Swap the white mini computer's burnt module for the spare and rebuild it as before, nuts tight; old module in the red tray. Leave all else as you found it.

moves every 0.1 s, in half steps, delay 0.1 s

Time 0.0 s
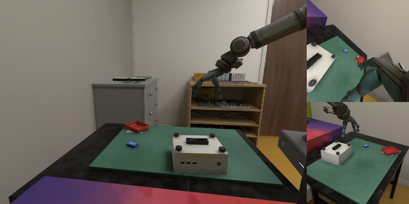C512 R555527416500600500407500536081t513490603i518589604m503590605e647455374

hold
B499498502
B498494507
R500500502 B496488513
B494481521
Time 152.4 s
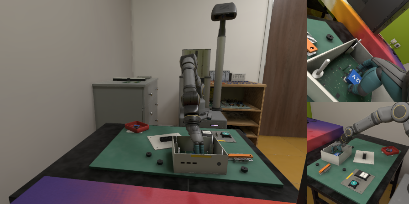C512 R539577384500600500493500400031t513516604i520560605m506560605e549492477

Rt500496500
Ri500504500
hold
hold
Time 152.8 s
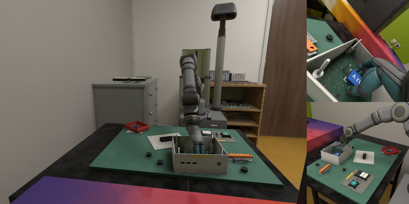C512 R539577384500600500493500400041t513512604i520566605m506566605e549492477

R498488502
R496478502
R496466504
R498464502
R500472502
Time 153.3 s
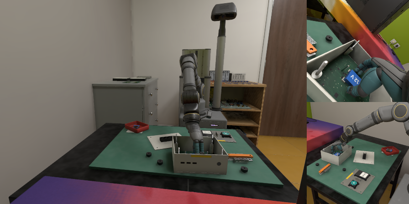C512 R538574384500600500493500400041t513512604i520566605m506566605e549491479

R500484500
hold
hold
hold
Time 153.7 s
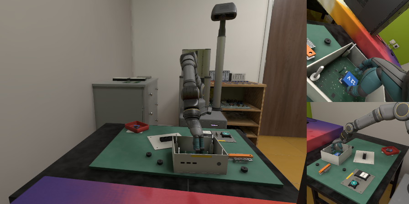C512 R538571384500600500493500400041t513512604i520566605m506566605e550490480

Rt500504500i500497500m500498500
Rt500509500i500492500m500492500
Rt500512500i500488500m500488500
Rt500511500i500488500m500488500
Rt500504499i500498499m499498499
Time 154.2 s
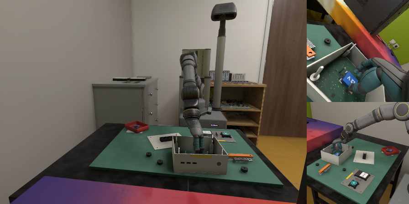C512 R538571384500600500493500400019t513523604i520555605m506555605e550490480

Rt502521493i499490497m499491496
Rt500502500i500497500m500496500
Ri500498501m500498501
Rt500501500i500499500m500499500
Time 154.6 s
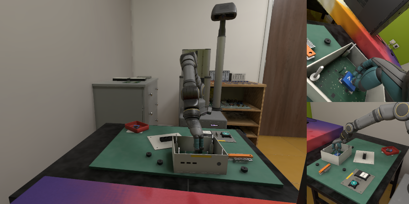C512 R538571384500600500493500400007t513530603i520550605m505550604e550490480

Rt503524488i498488495m499489494
Rt500502500i500499500m500499500
R500500500t501510496i499494498m500495498
Rt499488505i501504502m501505504
